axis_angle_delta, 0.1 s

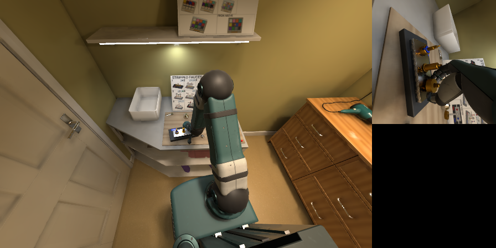R 539 9 68, 24 -37 -90, 84 54 0, 34, tips 11 28 123, 23 79 125, 6 76 124. Base. Head -12 52. Camera 14 157 821, 61 -13 -78, -21 -98 0

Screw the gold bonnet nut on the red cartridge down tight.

position: 0.4 -0.3 2.3; rotation: 0.52 0.31 -0.80 1.1; gripper: 5.0; thumb: 0.3 -1.2 0.1; index: 0.1 0.4 0.0; middle: 0.1 0.5 0.1
base: 0.0 0.0 0.0
